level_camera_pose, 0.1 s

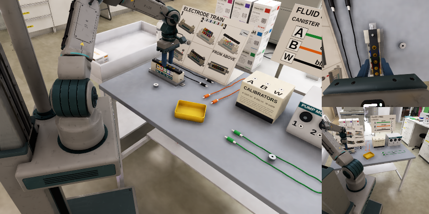R 52 555 1045, 0 100 0, -69 0 -73, 34. Base. Camera 637, 2 62 78, 100 -4 0
R513639511500600500431500427034 B500500500

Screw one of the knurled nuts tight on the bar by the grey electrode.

R517634505500600500436500423046
